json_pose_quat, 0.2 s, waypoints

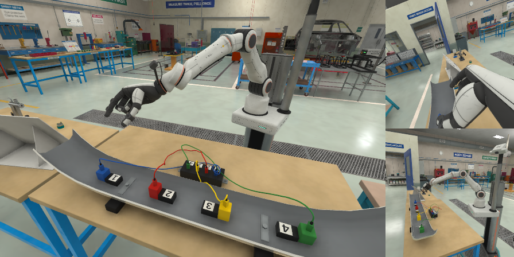R 908 -243 288, 78 -1 -62, 2 -100 3, 63, tips 21 9 176, 21 124 178, 9 62 105, -14 57 94, -31 56 85. Base. Camera 1200 372 580, -68 -55 -48, -63 77 2
{"arm": {"position": [0.908, -0.243, 0.288], "rotation": [0.009, 0.901, 0.013, 0.434], "gripper": 0.063, "thumb": [0.021, 0.009, 0.176], "index": [0.021, 0.124, 0.178], "middle": [0.009, 0.062, 0.105], "ring": [-0.014, 0.057, 0.094], "little": [-0.031, 0.056, 0.085]}, "base": [0.000, 0.000, 0.000]}

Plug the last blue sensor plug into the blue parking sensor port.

{"arm": {"position": [0.907, -0.243, 0.292], "rotation": [0.009, 0.899, 0.013, 0.437], "little": [-0.030, 0.056, 0.085]}}
